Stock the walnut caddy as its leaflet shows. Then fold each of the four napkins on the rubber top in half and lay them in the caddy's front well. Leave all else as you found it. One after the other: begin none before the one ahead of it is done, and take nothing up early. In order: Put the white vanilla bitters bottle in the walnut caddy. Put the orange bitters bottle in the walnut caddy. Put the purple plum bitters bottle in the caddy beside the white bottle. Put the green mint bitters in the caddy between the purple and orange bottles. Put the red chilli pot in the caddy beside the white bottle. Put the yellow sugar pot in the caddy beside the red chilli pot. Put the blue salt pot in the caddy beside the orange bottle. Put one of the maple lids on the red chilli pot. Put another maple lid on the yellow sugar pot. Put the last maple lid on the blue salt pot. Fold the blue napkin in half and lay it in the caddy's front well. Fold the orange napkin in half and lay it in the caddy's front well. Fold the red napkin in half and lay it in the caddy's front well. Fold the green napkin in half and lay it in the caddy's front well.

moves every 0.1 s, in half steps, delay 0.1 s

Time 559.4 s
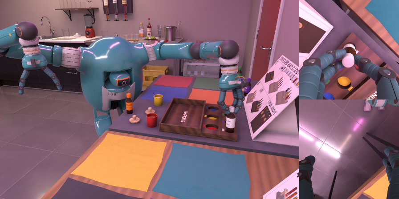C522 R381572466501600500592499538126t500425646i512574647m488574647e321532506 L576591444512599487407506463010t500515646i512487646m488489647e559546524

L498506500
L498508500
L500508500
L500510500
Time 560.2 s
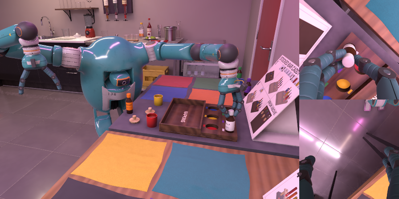C522 R381572466501600500593499538126t500425646i512574647m488574647e321532506 L576595443512599487407506463010t500515646i512487646m488489647e560548525

L500500500
hold
hold
hold
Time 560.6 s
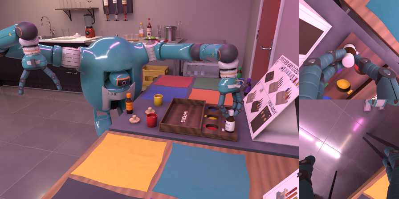C522 R381572466501600500593499538126t500425646i512574647m488574647e321532506 L576595443512599487407506463010t500515646i512487646m488489647e560548524

hold
hold
L500500502
L498498502
L498498504
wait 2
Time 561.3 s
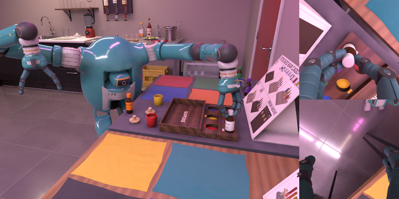C522 R381572466501600500592499538126t500425646i512574647m488574647e321532506 L575595444512599487407506463010t500515646i512487646m488489647e560548525

L500502500
L500506500
L500510500
L500500500
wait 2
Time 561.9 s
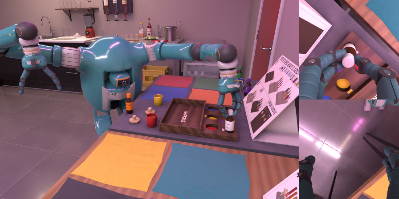C522 R381572466501600500592499538126t500425646i512574647m488574647e321532506 L575595444512598487407506463010t500515646i512487646m488489647e560548525

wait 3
Lt500490496i500512495m500505498
Lt500497499i500504499m500502500
Lt500501500i500499500m500499500
Lt500502500i500498500m500498500
Lt500503500i500497500m500496500
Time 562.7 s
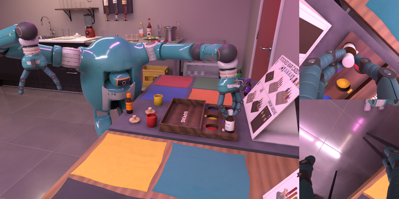C522 R381572466501600500592499538126t500425646i512574647m488574647e321532506 L575595444512599487407506463013t500517646i512485646m488488647e560548525

Lt500504500i500496500m500494500
Lt500512500i500487500m500484500
Lt500509500m500487500
Li500491500
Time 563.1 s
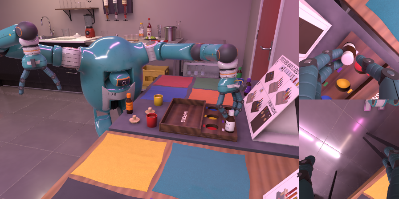C522 R381572466501600500592499538126t500425646i512574647m488574647e321532506 L575595444512599487407506463029t500524646i512478646m488479647e560548525

Li500498500
hold
hold
L500484500t500504500i500496501m500496500
L500466500i500496501
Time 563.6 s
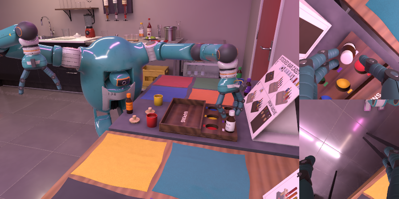C522 R381572466501600500592499538126t500425646i512574647m488574647e321532506 L575595444512599487407506463038t500528646i512473646m488472647e560548525

L496448504i500496500
L487440507
L470448517
L449466529
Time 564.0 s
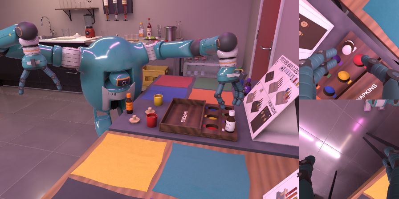C522 R381572466501600500592499538126t500425646i512574647m488574647e321532506 L574585445512598487407506463045t500532646i512469647m488469647e560543525

L433482539
L425488542
L423492544
L421492544
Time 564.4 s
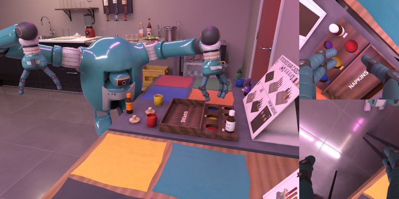C522 R381572466501600500592499538126t500425646i512574647m488574647e321532506 L559579454512598487407506463046t500532646i512469647m488469647e565541532

L421494544
L421494544
L421492542
L421492542e500476504
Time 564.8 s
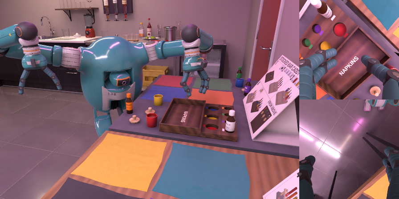C522 R381572466501600500593499538126t500425646i512574647m488574647e321532506 L542578464512598487408506463046t500532646i512469647m488469647e567541536

L421492544e495472506
L421492544e494478499
L421496544
L421496542504502502500e485482486
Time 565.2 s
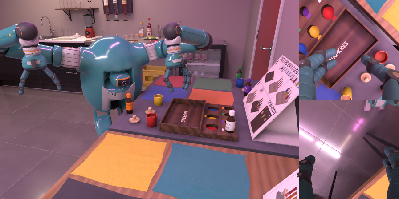C522 R381572466501600500592499538126t500425646i512574647m488574647e321532506 L525576473512598487408506463046t500532646i512469647m488469647e567536536

L421500540506506505500e483476486
L421504540507508507500e482478484
L419506539507508507500e480488478
L421508540508508505500
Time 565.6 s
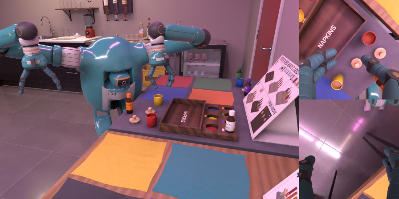C522 R381572466501600500593499538126t500425646i512574647m488574647e321532507 L508576483509599490406505467046t500532646i512469647m488469647e563532533

L421506540508508505500
L419504539505508507500
L419506539505508507500
L421506540507508507500
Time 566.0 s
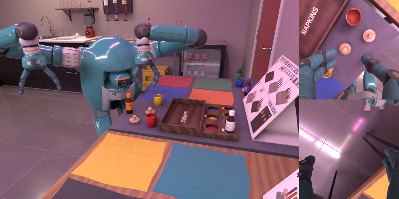C522 R381572466501600500592499538126t500425646i512574647m488574647e321532506 L491578492505600494404503472046t500532646i512469647m488469647e557531526

L421506540508506505500
L423508538508506505500
L438522531506506505500
L459536522504504504500
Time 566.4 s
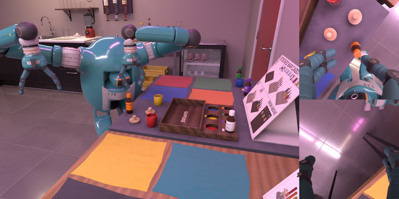C522 R381572466501600500593499538126t500425646i512574647m488574647e321532506 L474579501501600499403501477046t500532646i512469647m488469647e547530518

L481542510
L494536503
L500520500
L500508500
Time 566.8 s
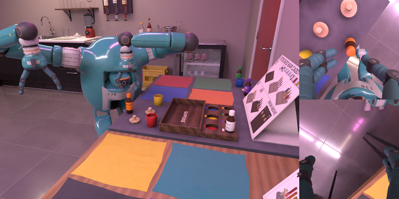C522 R381572466501600500592499538126t500425646i512574647m488574647e321532506 L470587503500600500402500478046t500532646i512469647m488469647e544534514

Le502492504
hold
hold
L498506498t500496500i500504500m500504500
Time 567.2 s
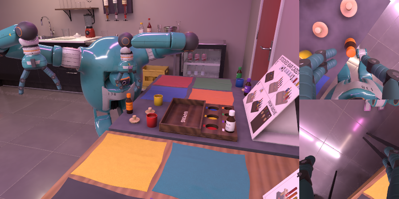C522 R381572466501600500592499538126t500425646i512574647m488574647e321532506 L470588503500600500402500479046t500532646i512469647m488469647e544534514

L496516496t500495499i500503500m500504499
L496530496t500497500i500503500m500504500
L496538496t500495499i500504499m500504499
L498534498t500501500i500502500m500501500
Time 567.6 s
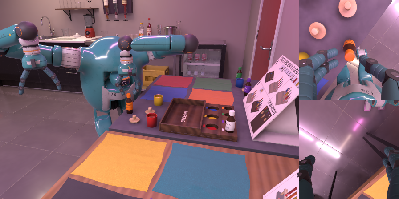C522 R381572466501600500593499538126t500425646i512574647m488574647e321532506 L470592502500600500402500478039t500528645i512472647m488472647e544536514

L498522500t500501500i500501500
L500512500
hold
hold
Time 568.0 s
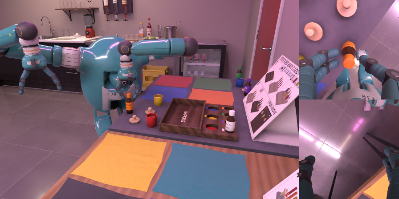C522 R381572466501600500592499538126t500425646i512574647m488574647e321532506 L469596502500600500402500478038t500528645i512473646m488474646e544539513

hold
Lt500495500i500505500m500505500
hold
Lt500495500
Lt500495500i500505500m500505500
Lt500495500i500504500m500505500
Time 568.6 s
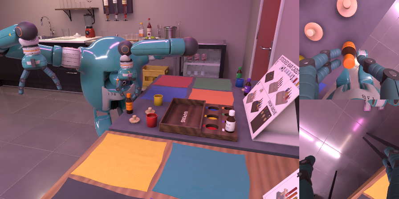C522 R381572466501600500592499538126t500425646i512574647m488574647e321532506 L469596502500600500402500479029t500524645i512477646m488478646e544539513

Lt500495500i500505500
Lt500495500i500505500m500505500
Lt500495500i500505500m500505500
Lt500495500i500505500m500505500
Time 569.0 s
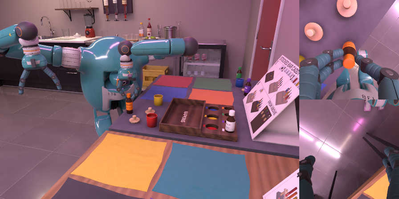C522 R381572466501600500592499538126t500425646i512574647m488574647e321532506 L469596502500600500402500479019t500518645i512482646m488483646e544539513

Lt500501500i500505500m500505500
Lt500499500i500501500m500501500
Lt500493497i500504498m500504498
Lt500485494i500507497m500507497
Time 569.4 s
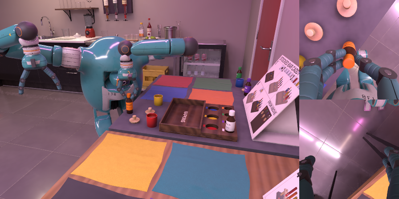C522 R381572466501600500592499538126t500425646i512574647m488574647e321532506 L469596502500600500402500478015t500518646i512486647m488486647e544539513

Lt500482492i500511495m500512495
hold
Lm500513495
hold
hold
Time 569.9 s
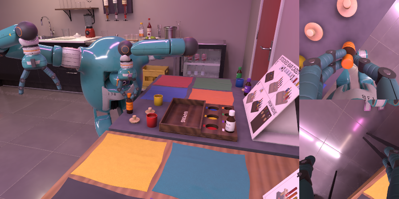C522 R381572466501600500592499538126t500425646i512574647m488574647e321532506 L469596502500600500402500478011t500514645i512487646m488486647e544539513

L500484500
L500466500
L502444500
L506430501
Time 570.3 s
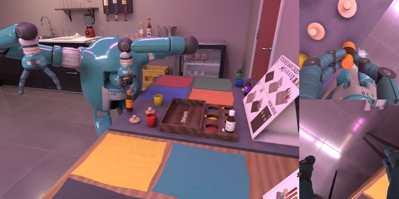C522 R381572466501600500592499538126t500425646i512574647m488574647e321532506 L470592502500600500402500479011t500514645i512487646m488486647e544537513

L522434500
L540448500
L562470501
L580488501
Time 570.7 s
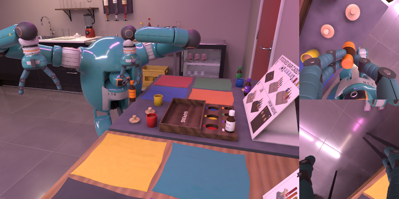C522 R381572466501600500592499538126t500425646i512574647m488574647e321532506 L476579502500600500402500479011t500514645i512487646m488486646e547531517

L589498500e566506562
L591498500
L593498500
L593500500
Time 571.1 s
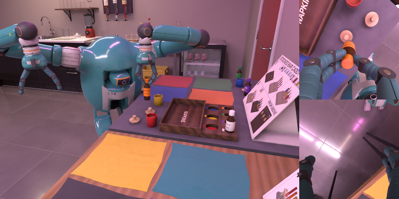C522 R381572466501600500593499538126t500425646i512574647m488574647e320531507 L495578502499600500402499478011t500514645i512487646m488486647e561532530

L593500500
L591498500
L591498500
L591498500
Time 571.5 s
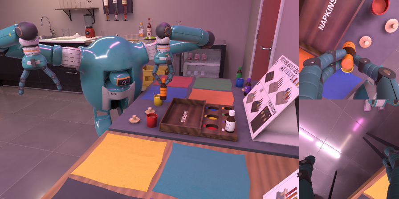C522 R381572466501600500592499538126t500425646i512574647m488574647e320531507 L515578501499600500402499478011t500514645i512487646m488486647e572535545

L592500502
L592500502
L591498500
L591498500e509494549
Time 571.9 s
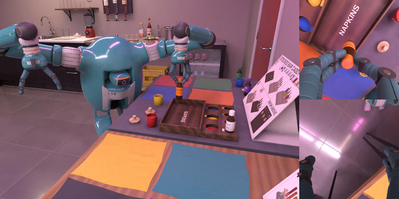C522 R381572466501600500592499538126t500425646i512574647m488574647e320531507 L535578501499600500402499478011t500514645i512487646m488486647e577537559

L589500500
L588500502
L582502503500488498500
L578508505500476498500
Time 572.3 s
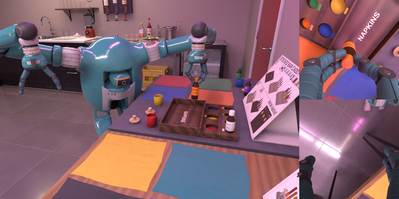C522 R381572466501600500592499538126t500425646i512574647m488574647e321532507 L554578501499600500403499477011t500514645i512487646m488486647e579536569

L574510506500470498500
L572512508500468500500
L572512508498466500500
L572512508500466498500
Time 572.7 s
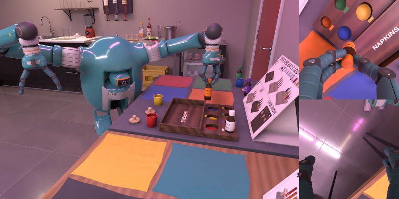C522 R381572466501600500593499538126t500425646i512574647m488574647e321532507 L570581502499600500410499456011t500514645i512487646m488486647e580537574

L568512507500468498500
L562512507500472500500
L548508505500478500500
L534504504500484498500
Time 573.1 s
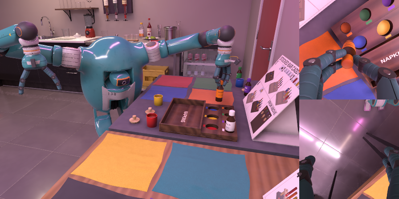C522 R381572466501600500593499538126t500425646i512574647m488574647e321532507 L584583503499600500422500437011t500514645i512487646m488486647e580538577

L516502502
L504500500
hold
Lt500486494m500514494
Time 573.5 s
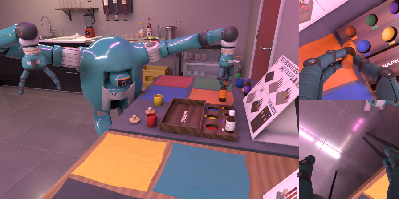C522 R381572466501600500593499538126t500425646i512574647m488574647e321532507 L588584503500600501426500433011t500514645i512487646m488486647e580538577

L500498498
L505502494
L507504487
L513508477502498498500
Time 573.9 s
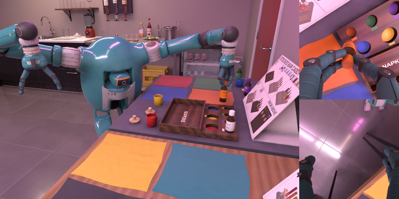C522 R381572466501600500592499538126t500425646i512574647m488574647e321532507 L588584502500600500426500433011t500514645i512487646m488486646e580538576

L517512470
L519518472502500496500e498504466
L517520478
L509518487
